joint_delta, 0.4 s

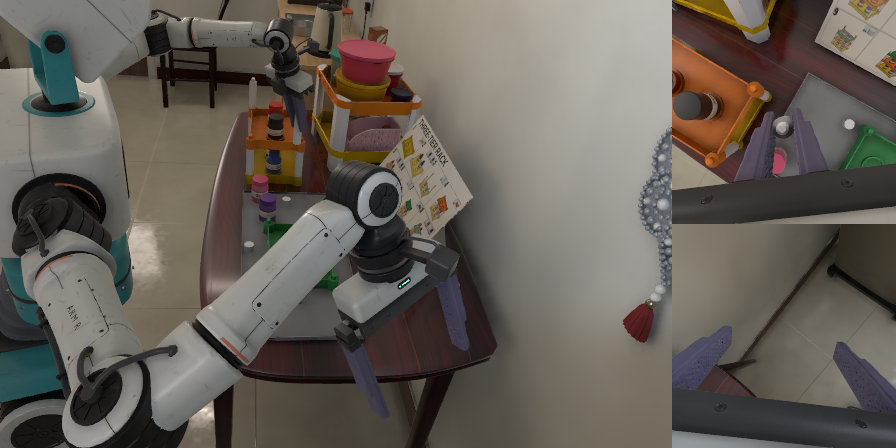R joints 122 85 -91 102 -102 105 -89, 427 -546 1110, 33 -26 -91, -94 -22 -27, 128. L joints 103 45 -94 77 -97 85 52, 622 330 1013, 31 11 -94, 34 -94 0, 21. Torso joints 345. Base. Camera 94 -864 1626, 41 71 -58, 90 -42 12

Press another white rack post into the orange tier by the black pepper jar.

L480468508317504469351489 B500500500
